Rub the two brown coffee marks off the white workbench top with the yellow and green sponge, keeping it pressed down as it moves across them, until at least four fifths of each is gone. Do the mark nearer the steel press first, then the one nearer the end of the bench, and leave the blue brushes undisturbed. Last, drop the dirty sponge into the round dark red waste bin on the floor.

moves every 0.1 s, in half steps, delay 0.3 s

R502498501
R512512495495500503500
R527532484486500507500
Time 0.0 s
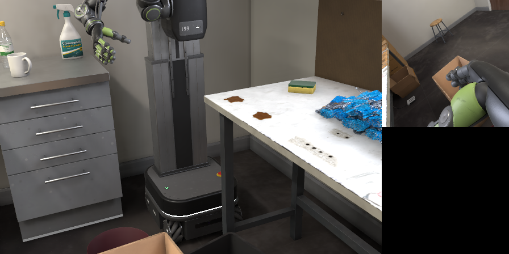C522 R437573613588542478465524409084t516498613i525600610m507602614r489602610l471598591e459502672

R547554474475502513500
R563570468469504518500
R577574470463508521500
R588572476462514519500
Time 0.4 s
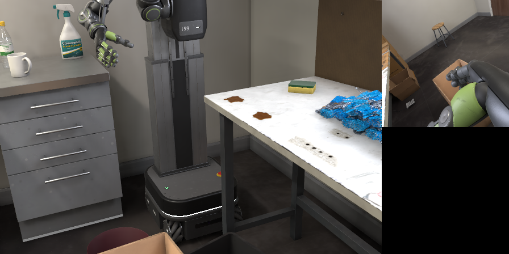C522 R440577610587543475465517408084t516498613i525600610m507602614r489602610l471598591e459503671

R595564485463520521500e525538466
R603556492467526522500e541540469
R609544503476530521500
R613534514484534518500
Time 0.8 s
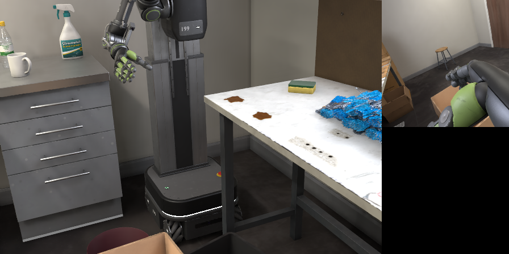C522 R456592604578545458458488410084t516498613i525600610m507602614r489602610l471598591e459508665

R615522524495536514500
R612510530506536508500
R611502537517536499500
R610496541526538491500
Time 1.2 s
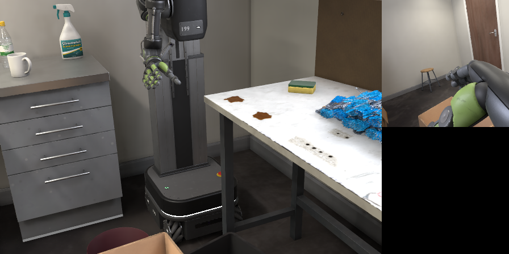C522 R478601604560547435443468424084t516498613i525600610m507602614r489602610l471598591e468515661

R606490546533538484500
R602488547537538479500
R594486545539538473500
R588486543539538471500
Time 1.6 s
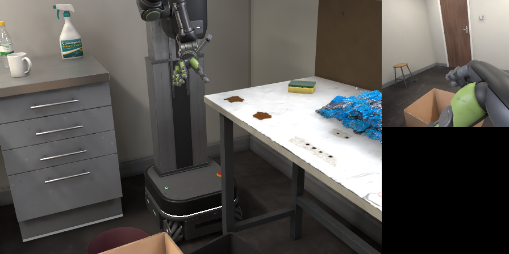C522 R500601611542556428424478439084t516498613i525600610m507602614r489602610l471598591e475513665

R579486540539538468500
R572488537536536468500
R566490534535538467500
R563490534533540465500
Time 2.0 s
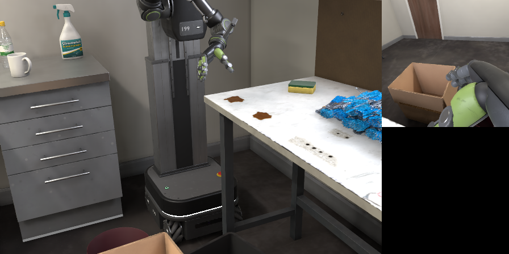C522 R519599621534568435409507460084t516498613i525600610m507602614r489602610l471598591e475513665

R562492533533540465500
R559492533530540465500
R557496532530540465500
R556496530530542465500
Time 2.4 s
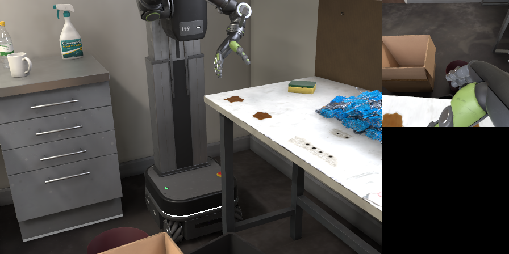C522 R532597629535575444407536491084t516498613i525600610m507602614r489602610l471598591e476517662

R554498529531542468500
R553500531531542468500
R553502531531542468500
R553502531529542470500
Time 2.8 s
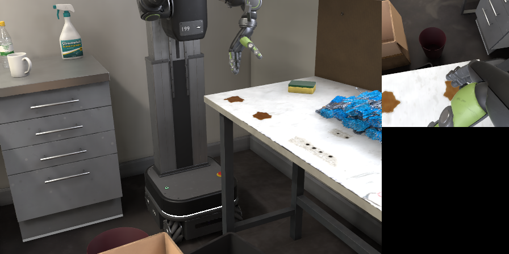C522 R544596636537578451421555527084t516498613i525600610m507602614r489602610l471598591e478522660

R553502531529544470500
R553504531529544470500
R551506529531544471500
R551510529532544472500
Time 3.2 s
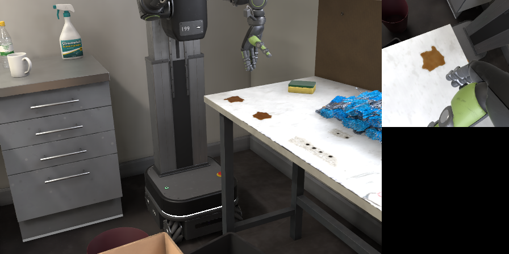C522 R555597642540580456446560560084t516498613i525600610m507602614r489602610l471598591e480528658

R551512526534542474500
R553514528535542472500
R553516528537542474500
R553520528538542475500
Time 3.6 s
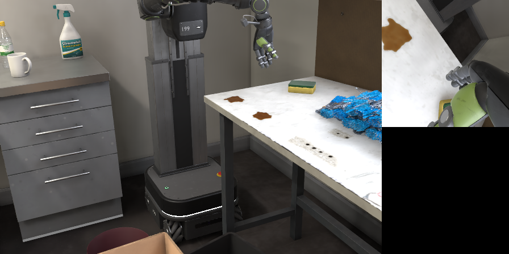C522 R566599648543581461481550584084t516498613i525600610m507602614r489602610l471598591e481533656

R554524526540538476500
R555526525541536475500
R553528525541532475500
R548530521540528476500
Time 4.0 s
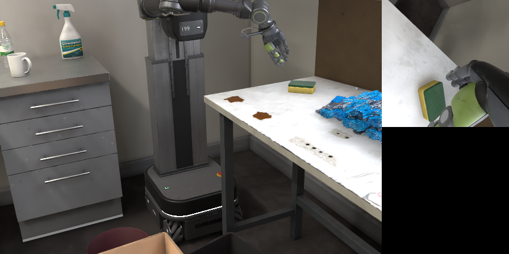C522 R578602654547583470515526595084t516498613i525600610m507602614r489602610l471598591e482541654

R532522515529518483500
R515512508
R503502503503502497500
R499500502500500500500
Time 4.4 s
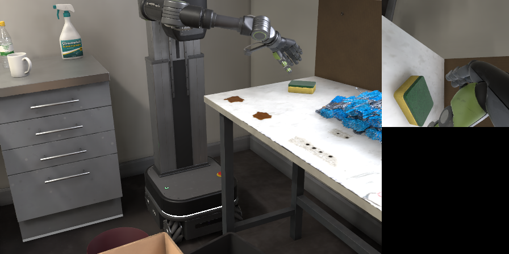C522 R587607658554582481536498593084t516498613i525600610m507602614r489602610l471598591e483553653

hold
hold
hold
R500498503
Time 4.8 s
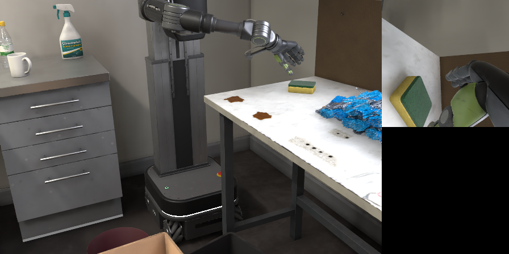C522 R589609659556581484539491591084t516498613i525600610m507602614r489602610l471598591e483556653

hold
R500496506
hold
hold
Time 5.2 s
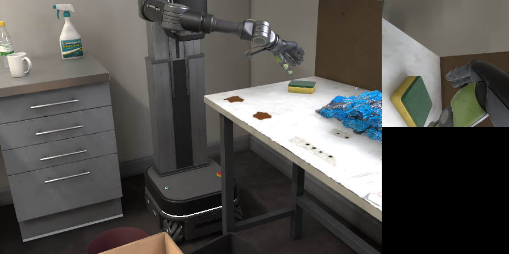C522 R589609659556581484539491592084t516498613i525600610m507602614r489602610l471598591e483556653

hold
R517518505
R533536508500502500500
R539548510
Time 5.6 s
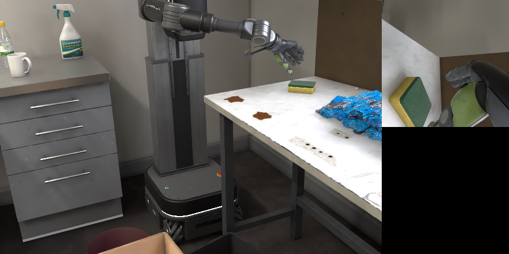C522 R589608659556581484539491592084t516498613i525600610m507602614r489602610l471598591e483556653

R534550506
R524546503
R515540498
R508536497
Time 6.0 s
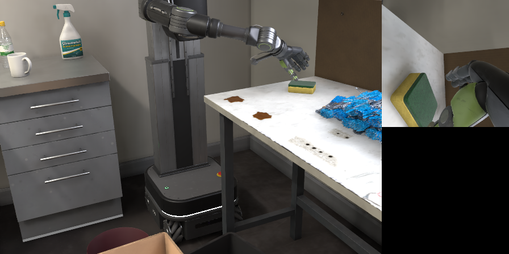C522 R595616660555582484540491591084t516498613i525600610m507602614r489602610l471598591e489560657

R507534498
R506520500
R503506500
hold
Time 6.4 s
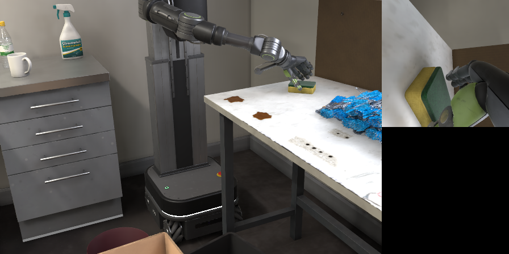C522 R598625660556582484540491591084t516498613i525600610m507602614r489602610l471598591e495567663

hold
R499498502
hold
Rt500506500i500495502m500494500r500495501l501497502
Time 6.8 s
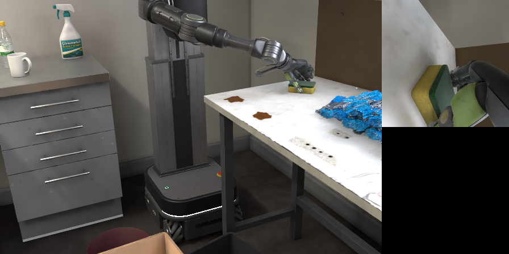C522 R599627660556581484540491591084t516498613i525600610m507602614r489602610l471598591e497569665

Rt500511500i500490503m500489500r500489501l501492504
Rt500512500i500490503m500488500r500489501l501492504
Rt500511500i500490502m500488500r500488500l500492504
Rt500511500i500490502m500490500r500495500l500492503
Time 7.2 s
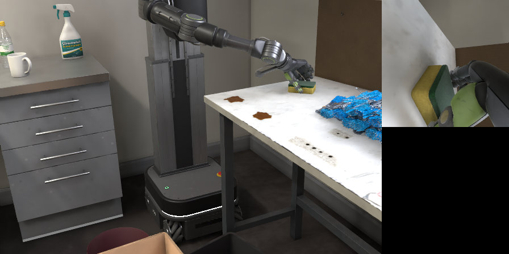C522 R599627660556581484540491591082t516501614i525598610m506599614r489599611l471596592e497568665

Rt500504500i500498500m500499500r500496500l500496502
Rt501509500i500497501m500499500r500497500l500497501
Rt501513499i500495501m500498500r500496500l500498501
R498484499498502499500
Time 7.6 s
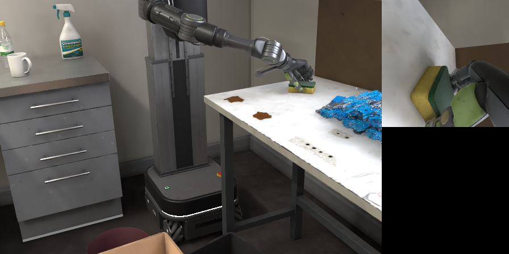C522 R599626660556581484540491591058t516512614i525586613m506586614r489587611l471586596e497568665

R495460493t501512499i499493501m500496500r500497500l500498500
R487438481500508500500t501512498i499492501m500494500r500495500l501496501
R475428465500516500500t501512498i500492501m500493500r500495500l500496501
R460440443500522500500r500495500l500496501
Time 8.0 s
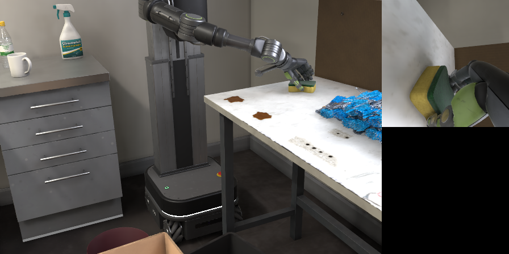C522 R599625659556581483541491591051t516518613i525584613m506586614r489583611l472583597e496568664

R448466423500528500500t500508499i500495500m500495499r500496500l500496501
R440488410500534500500t500505499i500496500r500497500
R440500407500536500500t500503499i500497500
R440500407500536500500t501502500i500498500m500499500
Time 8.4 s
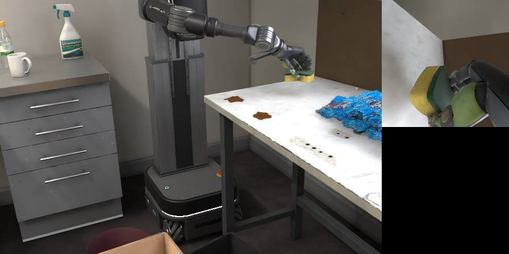C522 R594613652554581477549492587044t516521613i525581614m506582615r489578611l472579598e487559656

R439502406502536501500t501503500
R440502407500536500500t501503500i500499500
R442504409500534500500
R447512418500530500500t500504500
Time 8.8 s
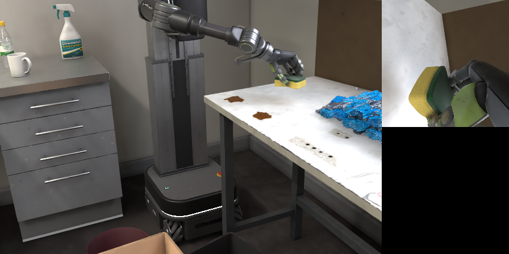C522 R580612630545581463571491569047t516518613i525581614m506580614r489575611l472576599e475555650

R456530432500526500500t500503500
R469544451499518502500
R481548467499512502500
R487548481t501507499i499497500
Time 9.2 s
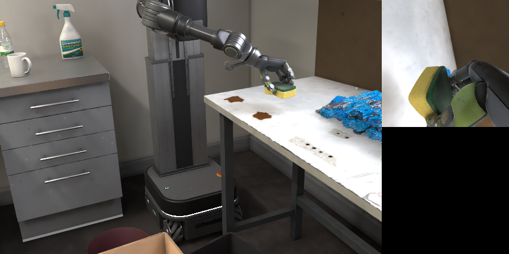C522 R569614612536581454585491551050t516516614i525582614m507581614r489575611l472576599e466553647

R491546489500504500500t501509499i499496500m500498500
R494532492t501510499
R497516497i500495501m500497500
Ri500496500
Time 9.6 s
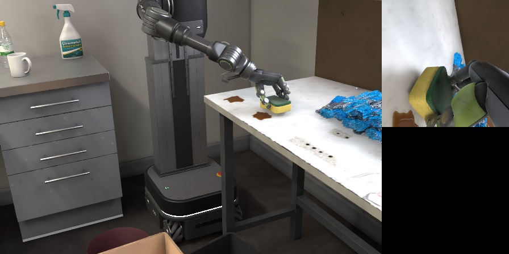C522 R564624605532582452589491545050t516516614i525582614m507581614r489575611l472576599e466559648

Rt501506499
Rt501505499i500497500r500499500l500499500
hold
Rt500504500m500498500
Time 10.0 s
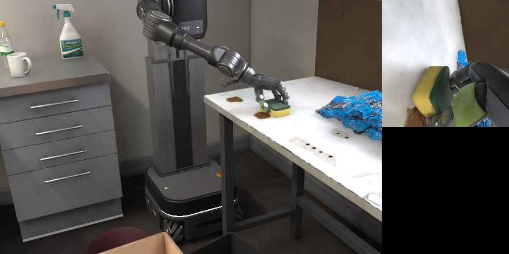C522 R564627604532581452589491544046t516518613i524580614m507581615r489575611l472576599e466562648

R493502496r500499500
R484502488
R469502475t501505500
R455502463t501505500i501500500
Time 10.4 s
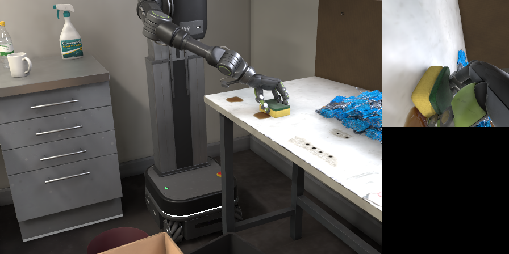C522 R564627604532581452589491544047t516516613i524579614m507580615r489575611l472575599e466562648

R446502455
R442502457t501505500
R447502467
R456502483
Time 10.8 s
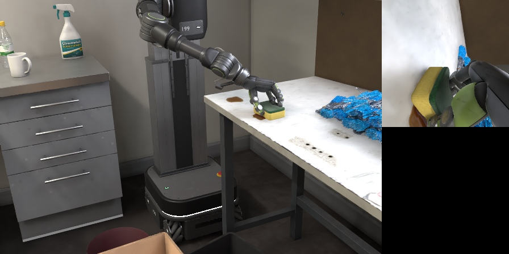C522 R557627598532581452589491544048t515516614i525579614m507580615r489574611l472575599e463564648

R473502503
R494502522i500499500
R518502537499500502500
R539502550
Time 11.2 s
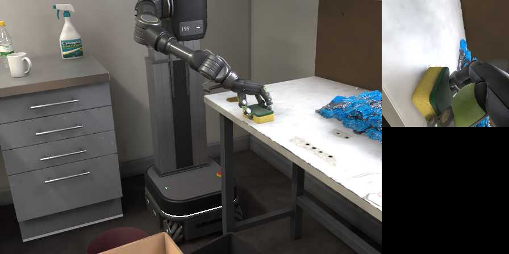C522 R548627593532581452589491544049t515515614i525580614m507580615r489574611l472575599e457565648

R550502555
R556502555
R543498557500498500500
R527492563500496500500
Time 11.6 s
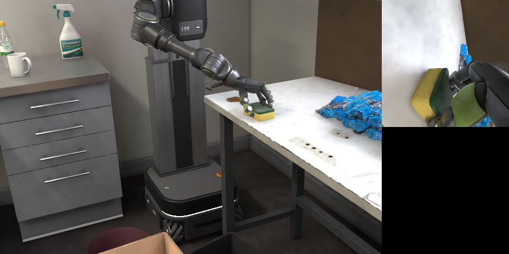C522 R552627600532581451590491543049t515514614i525579614m506580615r489574611l472575599e455563647

R504482571500490500500
R485474577500484500500
R473474585500478500500
R468482594500474500500
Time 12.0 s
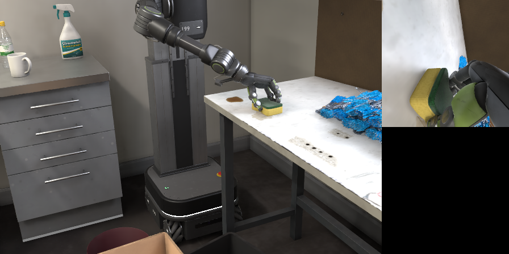C522 R559626611532581451589492545049t515514614i525579614m506580615r489574611l472575599e459558647

R467490598502472501500
R467496598502470501500
R470504591500474500500
R475514580500480500500
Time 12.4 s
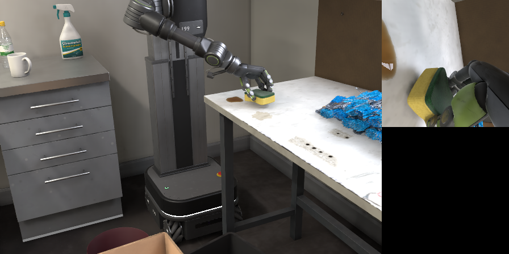C522 R554622629540581457581491558049t516514614i525579614m507580615r489574611l472575599e451551647

R480522562502486501500
R486526546502492501500
R492520527500496500500
R498510514
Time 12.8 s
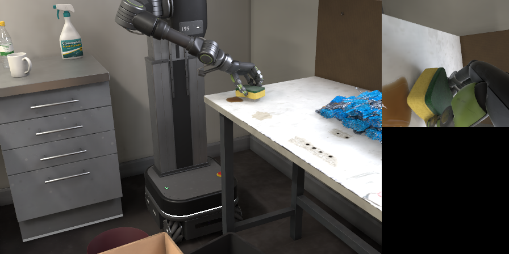C522 R548624646546581464570491570049t516514614i525579614m507580615r489574611l472575599e444551648

hold
hold
hold
R491502492
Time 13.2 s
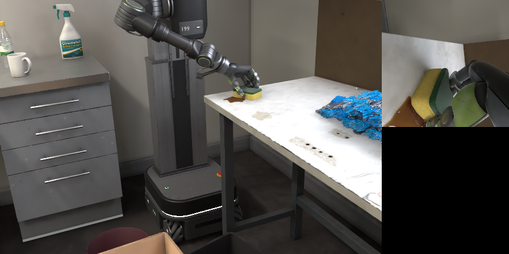C522 R546627650547581465569491572049t515514614i525579614m507580615r489574611l472575599e443552648

R480502483
R462502467
R450502454
R443502447
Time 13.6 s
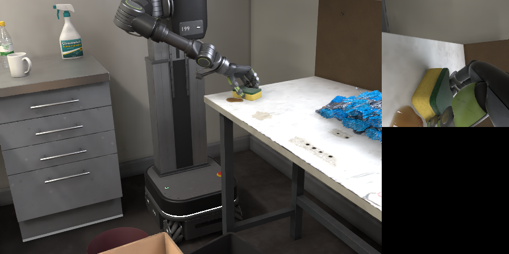C522 R545627650547581465568491572049t515515614i525580614m507580615r489574611l472575599e442552648

R442502451
R448502465
R459502483
R479502506
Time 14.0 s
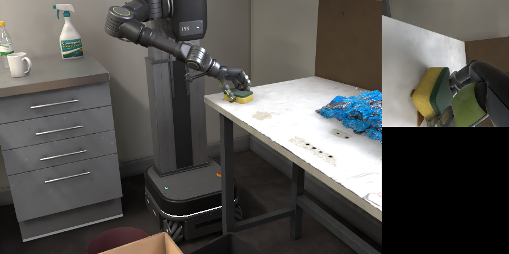C522 R535627641547581465568491572049t515515614i525580614m507580615r489574611l472575599e432558651

R502502525
R525502544
R546502554
R555502556
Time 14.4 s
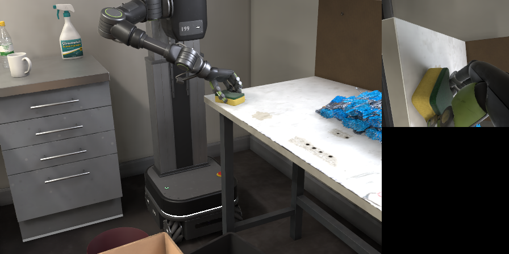C522 R529627639547581465569491572049t515515614i525580614m507580615r489574611l472575599e425559654

R556500555
R548492545
R539482534
R530458521
